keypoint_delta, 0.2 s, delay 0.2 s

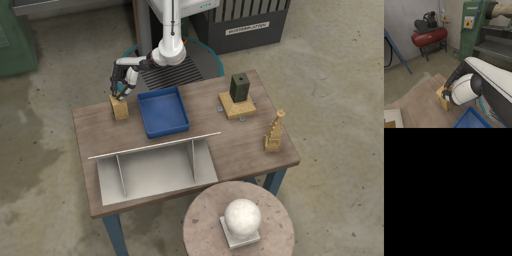R -254 1288 1023, -38 81 -45, -74 2 67, 0, tips 21 52 176, 23 79 178, 9 64 89, -15 60 80, -31 59 72. Base. Camera 1420, 2 83 56, 100 -2 0

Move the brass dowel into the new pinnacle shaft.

R500499500501499501501499501t500499500i500501500m500500500r500500500l501499501
